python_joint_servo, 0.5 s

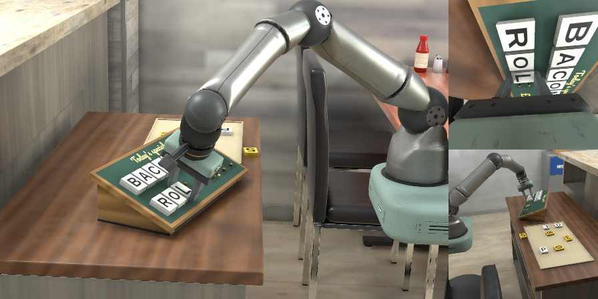R joints -19 52 35 74 -57 83 2, 577 292 62, 21 -48 -85, 85 -34 40, 43. Torso joints 371. Camera 459 1719 590, 2 -95 -30, -100 -4 3
arm.servo_j([-0.335, 0.903, 0.617, 1.289, -0.987, 1.455, 0.030])
arm.gripper.move(0.043)
torso.move(0.371)

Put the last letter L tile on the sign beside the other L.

arm.servo_j([-0.336, 0.898, 0.618, 1.292, -0.984, 1.458, 0.031])
arm.gripper.move(0.056)
